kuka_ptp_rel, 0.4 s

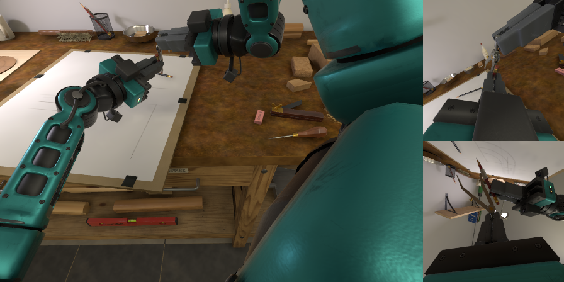R joints 140 0 141 129 126 89 5, 480 -310 227, 90 38 -19, -43 82 -37, 6. L joints 51 -17 -48 57 -93 29 91, 522 -299 162, 25 -97 -4, -83 -19 -52, 6. Torso joints 228. Camera 95 -57 401, 47 -48 -74, -72 -70 0

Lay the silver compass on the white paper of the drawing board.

R: GRIP(0.0)
L: PTP_REL {A1 0.06, A2 1.72, A3 -1.68, A4 3.99, A5 -3.27, A6 -0.54, A7 5.86}
L: GRIP(0.0)
